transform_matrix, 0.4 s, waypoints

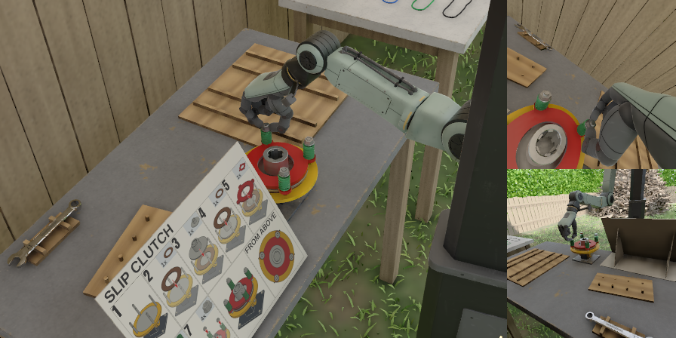R 226 552 141, -1 0 -100, 21 98 0, 6, tips 21 37 129, 24 71 132, 8 53 78, -13 51 69. Base. Camera -866 82 1149, 66 31 -69, 37 -93 -6
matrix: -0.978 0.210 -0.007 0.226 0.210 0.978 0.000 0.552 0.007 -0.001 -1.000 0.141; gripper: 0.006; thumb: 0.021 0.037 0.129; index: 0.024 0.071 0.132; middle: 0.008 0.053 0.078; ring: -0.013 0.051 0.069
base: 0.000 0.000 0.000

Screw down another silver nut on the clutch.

matrix: -0.776 0.631 -0.004 0.226 0.631 0.776 0.005 0.550 0.006 0.002 -1.000 0.141; gripper: 0.000; thumb: 0.023 0.048 0.124; index: 0.026 0.059 0.126; ring: -0.013 0.050 0.070
